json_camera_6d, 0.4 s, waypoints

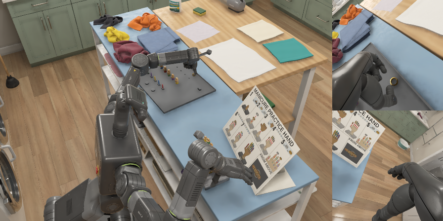R 219 241 1157, 6 73 68, 97 -20 13, 96, tips 15 -12 123, 21 106 124, 4 106 125, -13 107 122, -28 104 102. L 173 -246 2095, 17 71 69, 24 65 -72, 18, tips 17 -24 106, 17 -70 108, 6 -44 74, -10 -40 66, -21 -39 59. Base. Camera 1296, -5 -73 -68
{"right": {"position": [0.219, 0.241, 1.157], "rotation": [-0.235, -0.653, 0.720, 0.970, -0.201, 0.135], "gripper": 0.096, "thumb": [0.015, -0.012, 0.123], "index": [0.021, 0.106, 0.124], "middle": [0.004, 0.106, 0.125], "ring": [-0.013, 0.107, 0.122], "little": [-0.028, 0.104, 0.102]}, "left": {"position": [0.173, -0.246, 2.095], "rotation": [0.955, -0.290, 0.056, 0.239, 0.647, -0.724], "gripper": 0.018, "thumb": [0.017, -0.024, 0.106], "index": [0.017, -0.070, 0.108], "middle": [0.006, -0.044, 0.074], "ring": [-0.010, -0.040, 0.066], "little": [-0.021, -0.039, 0.059]}, "base": [0.000, 0.000, 0.000]}

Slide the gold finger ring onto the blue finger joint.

{"right": {"position": [0.218, 0.241, 1.157], "rotation": [-0.235, -0.651, 0.722, 0.971, -0.197, 0.138], "gripper": 0.096, "thumb": [0.015, -0.012, 0.123], "index": [0.021, 0.106, 0.124], "middle": [0.004, 0.106, 0.125], "ring": [-0.013, 0.107, 0.122], "little": [-0.028, 0.104, 0.102]}, "left": {"position": [0.174, -0.239, 2.113], "rotation": [0.955, -0.294, 0.049, 0.237, 0.651, -0.721], "gripper": 0.018, "thumb": [0.017, -0.024, 0.106], "index": [0.017, -0.070, 0.108], "middle": [0.006, -0.044, 0.074], "ring": [-0.010, -0.040, 0.066], "little": [-0.021, -0.040, 0.058]}, "base": [0.000, 0.000, 0.000]}
